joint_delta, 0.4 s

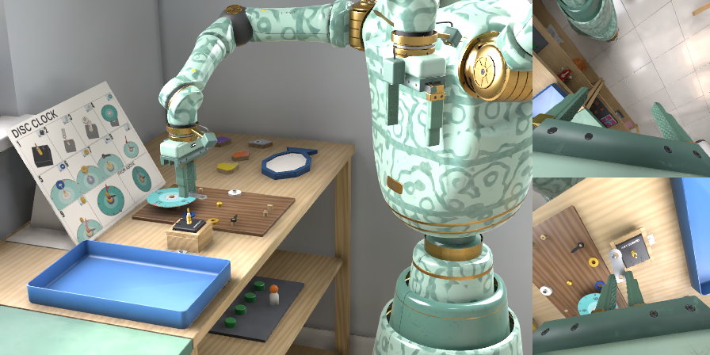R joints 100 43 -111 91 -113 82 -101, 525 -254 113, 0 0 -100, 82 57 0, 17. L joints 17 141 2 126 163 -85 49, 335 339 394, 0 0 -100, 0 100 0, 110. Torso joints 291. Base. Camera 1063 1480 825, -36 -86 -36, -92 40 -3

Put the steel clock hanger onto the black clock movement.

R500462498432528493352483 L500500500500500500500500 B500500500
